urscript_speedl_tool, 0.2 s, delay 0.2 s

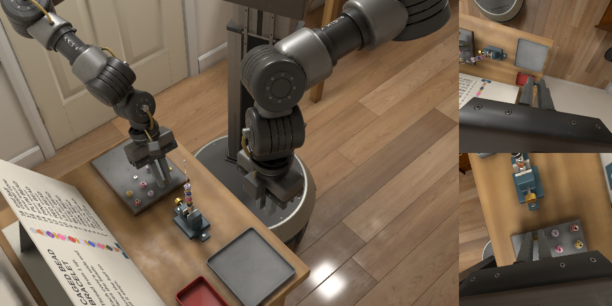R -161 1003 726, 25 91 -32, -79 0 -61, 11. L 63 768 499, 0 100 0, 67 1 -74, 11. Base. Camera 1045, 0 78 63, 100 0 0

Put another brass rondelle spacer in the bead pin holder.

speedl(in_tool([-0.002, 0.002, 0.007, 0.00, 0.00, 0.00]), a=5) # right
rq_move(238) # right
speedl(in_tool([0.000, 0.000, 0.000, 0.00, 0.00, 0.00]), a=5) # left
rq_move(254) # left
set_base([0.000, 0.000, 0.00])
